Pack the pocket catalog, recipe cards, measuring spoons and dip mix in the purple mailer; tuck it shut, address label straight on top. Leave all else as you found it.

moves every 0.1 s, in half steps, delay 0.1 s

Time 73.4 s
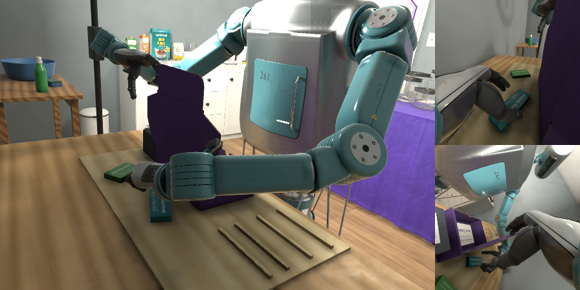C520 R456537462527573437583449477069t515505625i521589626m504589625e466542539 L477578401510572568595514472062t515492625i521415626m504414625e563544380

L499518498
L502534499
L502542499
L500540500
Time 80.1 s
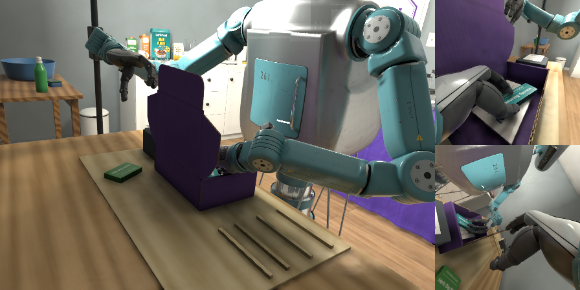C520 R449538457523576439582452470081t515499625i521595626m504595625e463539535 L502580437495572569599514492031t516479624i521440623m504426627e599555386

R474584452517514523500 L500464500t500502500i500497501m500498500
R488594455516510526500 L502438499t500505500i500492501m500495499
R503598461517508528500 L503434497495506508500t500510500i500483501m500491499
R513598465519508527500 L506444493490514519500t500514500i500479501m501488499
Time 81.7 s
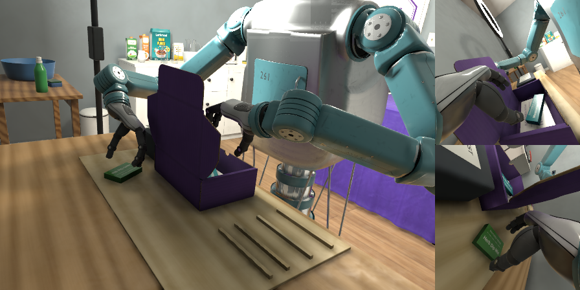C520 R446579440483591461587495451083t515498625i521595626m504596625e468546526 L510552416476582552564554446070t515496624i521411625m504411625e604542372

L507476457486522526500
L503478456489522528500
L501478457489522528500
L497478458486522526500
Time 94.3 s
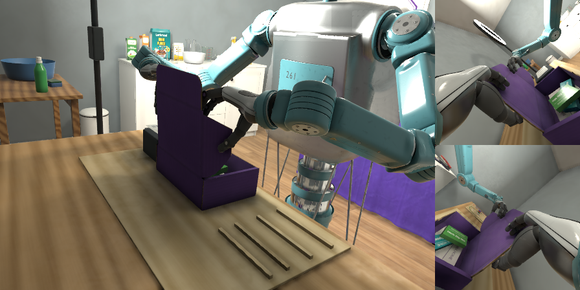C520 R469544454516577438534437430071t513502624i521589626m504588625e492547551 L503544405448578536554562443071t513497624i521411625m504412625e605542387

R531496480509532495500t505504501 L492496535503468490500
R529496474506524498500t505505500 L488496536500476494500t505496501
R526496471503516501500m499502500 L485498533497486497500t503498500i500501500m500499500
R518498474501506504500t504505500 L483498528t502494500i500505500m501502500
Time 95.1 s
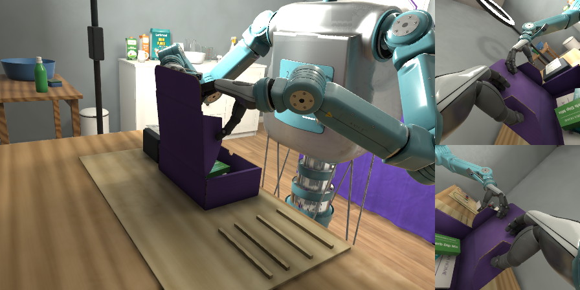C520 R477543448504581441515441420070t516504624i521589626m503591626e495549553 L499543415446581524569559458067t515496624i521415625m504413625e607543387

R467506531494474500500t501503500 L516506458502528506500
R478502517494480500500t500502500 L507504472502520506500m500499500
R491500505t499500500 L503502490
Rt498498500
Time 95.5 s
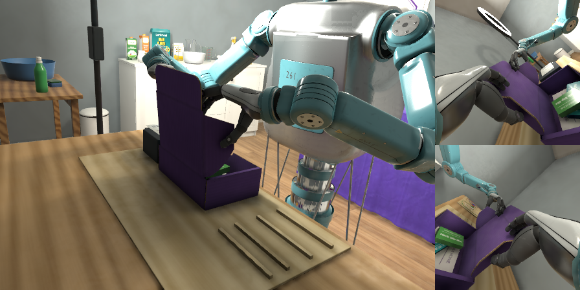C520 R471543453512578439525438426067t518507625i521589626m504590626e493547554 L503544408447578534560562450070t515495624i521411625m504411625e608542386

hold
Rt499498500 L500500500500500500500
hold
hold
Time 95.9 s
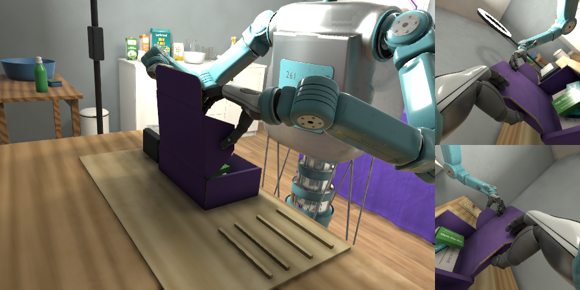C520 R471543453513578439526438426069t516505625i521589626m504590626e493547554 L503543407447578534560562450070t515495624i521411625m504411625e608542386

R500500500500498500500 L501500497500502500500t500499500i500501500m500501500
R498498505503486501500t500505500i500495500m500494500 L507498491499514498500
R496492512504476500500t500510500i500489500m500488500 L515492482500524496500t500487500i500509500m500504500
R494468530505490492500t500510500i500489500m500488500 L528474471510516486500t501474498i499516499m500508499
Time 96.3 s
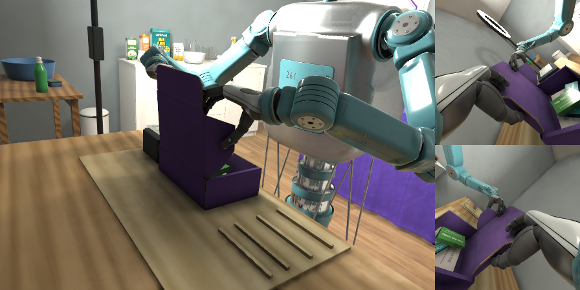C520 R471543454515578440529438427067t516506625i521588626m504588626e492546553 L504543407449578536558562447069t515495624i521411625m504411625e607541385

R493444545506514483500t500510500i500489500m500488500 L537460463519502476500t500499500i500501500m500502500
R496434542507528478500t500509500i500495500m500494500 L537460461524496472500i500495500m500500501
R497436527509530478500t499508500i500494500m500494500 L527472462526494471500
R496440508509530478500t500504499i500494499m500497499 L511488462528492471500i500498500
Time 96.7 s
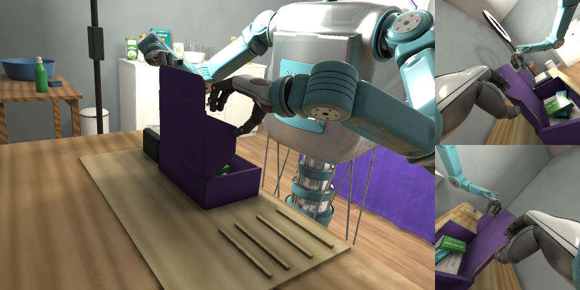C520 R470533462520579442519439423041t516518625i521574626m504574626e489542559 L511537400463580547564559451055t515486624i521417625m504415625e607536381

R498442494508530480500t501516496i500485497m500492498 L504498464526492473500m500500499e491480488
R502448482508530480500t500503499i500498499m500498499 L497510469526494473500
R504452471508532480500t500510498i500495499m500497499 L490518474526494471500
R504456460508532482500t499493502i500507502m500503501 L482526481526492471500
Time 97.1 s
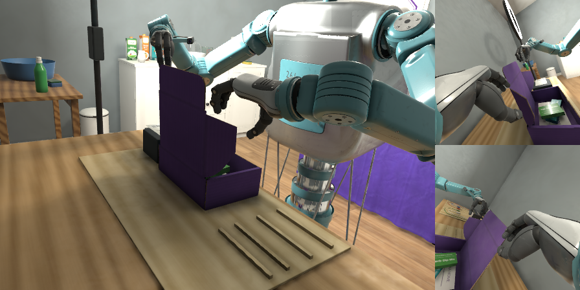C520 R470521461519580443493443418020t516530623i521564624m504567624e486536562 L513535393476575561578553466061t515491624i521415625m504415625e605532379

R506460453510532481500 L477532485526492473500
R508466448510532481500i500505501 L476536494526492473500
R509472443511532483500 L477536500524492474500
R510478441511532483500 L485524501513494484500
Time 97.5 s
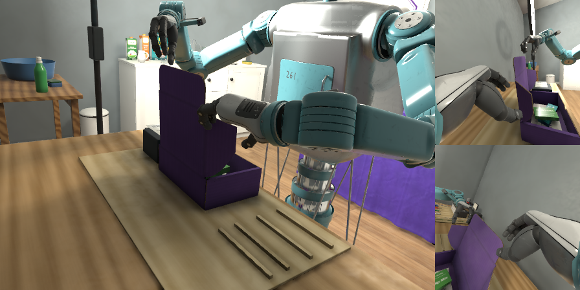C520 R471513452517582445466453419031t515524624i521570626m504570625e480531553 L509542391487565575589541480061t515491624i521415625m504415625e598532380

R511482443511532483500
R512488445512532485500 L500502500
R513494448513532484500 L500500500500500500500
R512500453515532484500
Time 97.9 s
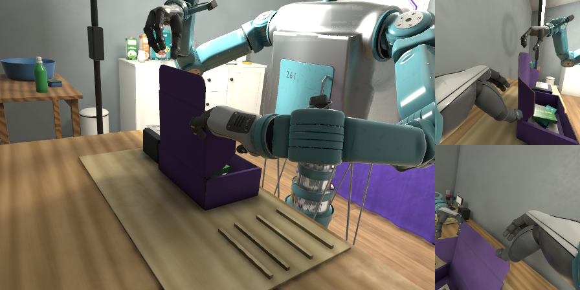C520 R473509439514585449443465426032t515523625i521570625m504570625e477527536 L507544391489561578592536484061t515491624i521415625m504415625e596532381

R513504459516532486500
R514510467514530486500
R513514476514528486500
R508510486510518492500
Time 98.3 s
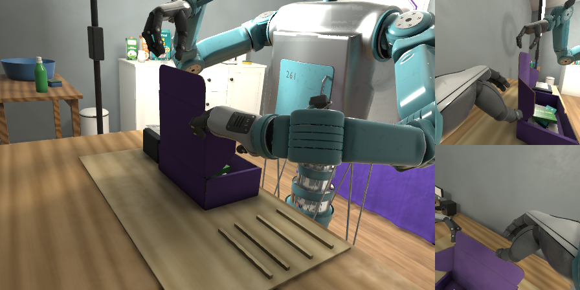C520 R476510431513588455424480438032t515523625i521570625m504570625e478522522 L507544391489561578592536484061t515491624i521415625m504415625e596532381

hold
hold
R501500502500500500500
hold
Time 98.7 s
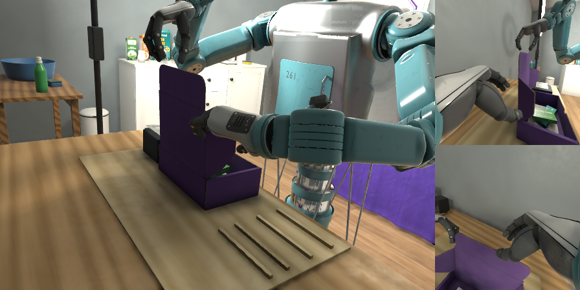C520 R477512429513590458418486444032t515523625i521570625m504570625e479520517 L507544391489561578592536484061t515491624i521415625m504415625e596532381

R500502500t500504500i500497500m500497500
R506510504t500506500i500495500m500495500
R513520506t500506500i500495500m500495500
R513526506t500506500i500494500m500495500
R508528505t500505500i500495500m500495500
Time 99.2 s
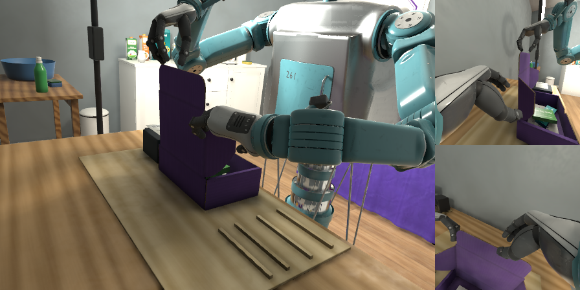C520 R478514430513590458418486444022t515528625i521566626m504566625e479522518 L507544391489561578592536484061t515491624i521415625m504415625e596532381

R503530503t500505500i500494500m500495500
R501528502t500505500i500494500m500495500
R503518501t500505500i500494500m500495500
Rt500505500i500494500m500495500
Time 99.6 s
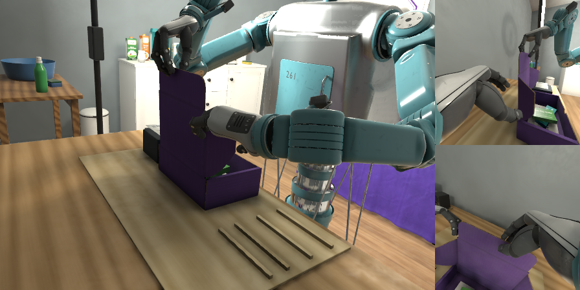C520 R479520431513590458418486444010t515534625i521559626m504560625e480526521 L507544391489561578592536484061t515491624i521415625m504415625e596532381

Rt500505500i500494500m500495500
R500500500498500501500t500506500i500495500m500495500
R505500502492500512500t500506498i500494498m500498499
R511502507484500525500t502518493i499487494m500496497
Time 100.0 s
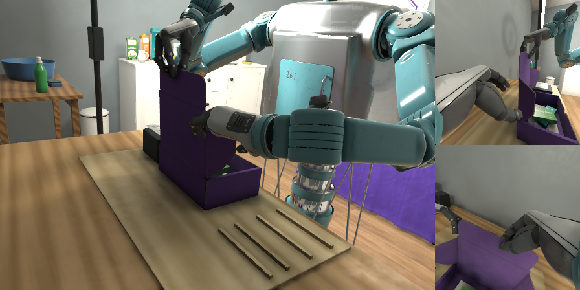C520 R479521431513590458418485444000t515538625i521554627m504554626e480527521 L507544391489561578592536484061t515491624i521415625m504415625e596532381

R514504508479500531500t503528486i498481490m500493495
R512504508478500532500t504531484i497478489m500492495
R512504508478500532500i497477489m501491496e509528541
R514504510478500532500t503528486i498476489e511528541
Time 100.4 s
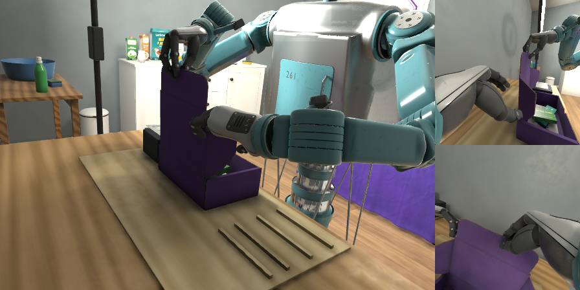C520 R481521432495584446424462448000t516542624i521554626m504553624e482533528 L507544391489561578592536484061t515491624i521415625m504415625e596532381

R514504510478498532500i497475488
R514506510478498532500
R514508510478500532500
R514510510478500534500
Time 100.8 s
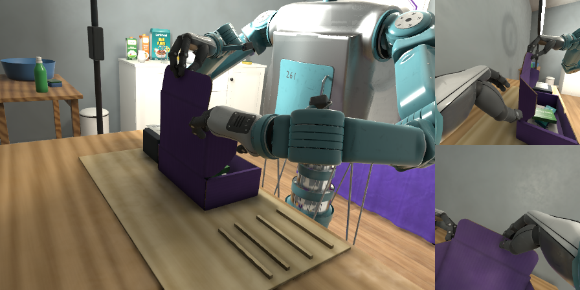C520 R483521434478571433436437456000t517541624i522555626m505552625e485539536 L507544391489561578592536484061t515491624i521415625m504415625e596532381

R517514511478500534500
R517518511476500534500e534536541
R517522513476500532500e537534542
R515526512478500532500e542534538
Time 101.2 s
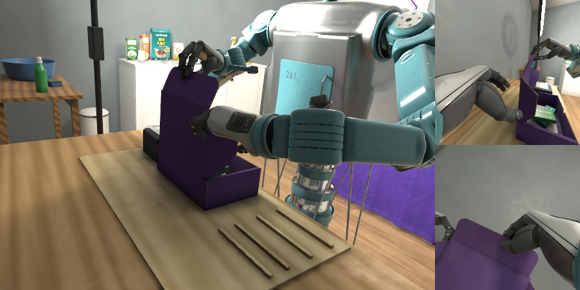C520 R487523436463552423453418468000t517541624i522555626m505552625e492547544 L508544391489561578592536484061t515491624i521415625m504415625e596532381

R514532510478502534500e545534535
R514538510478502534500e543530531
R511542507481500528500
R506546504484500525500
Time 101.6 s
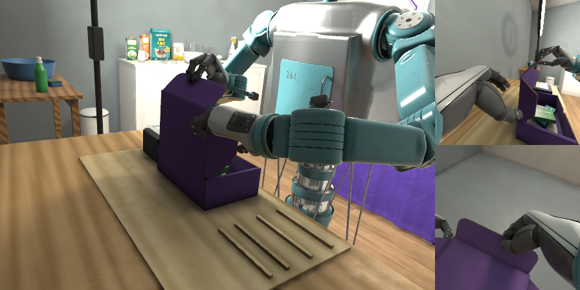C520 R490527438453528416474405483000t517542624i522554626m505553625e500554552 L508544391489561578592536484061t515491624i521415625m504415625e596532381

R503548501485500523500
R500548500489500517500
R497532499
R497514497504500494500
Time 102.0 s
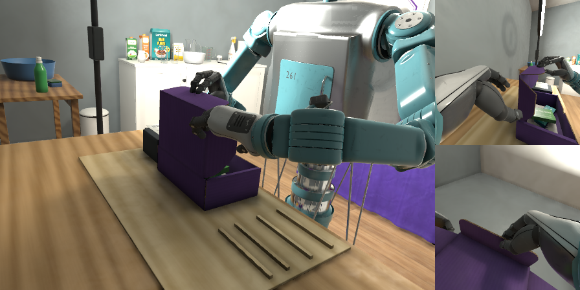C520 R492534439450510414491401494000t516542624i522553626m505554625e504556554 L507544391489561578592536484061t515491624i521415625m504415625e596533381

R494490496514500480500
R492474496519502472500
R492466496522502466500e495498493
R492470496522500468500
